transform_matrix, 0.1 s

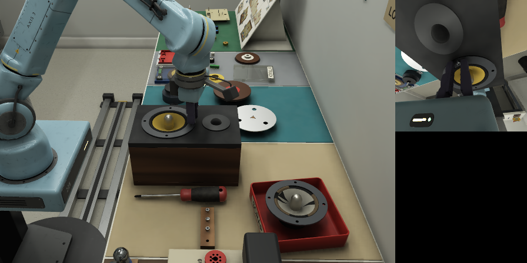R 527 -85 144, 0 -1 -100, -22 -97 1, 13. Base. Camera 570 -805 641, -3 80 -60, 100 4 -1
matrix: 0.974 -0.225 0.003 0.527 -0.225 -0.974 -0.010 -0.085 0.005 0.009 -1.000 0.144; gripper: 0.013
base: 0.000 0.000 0.000

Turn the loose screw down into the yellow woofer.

matrix: 0.975 -0.220 0.003 0.527 -0.220 -0.975 -0.010 -0.085 0.005 0.009 -1.000 0.145; gripper: 0.022
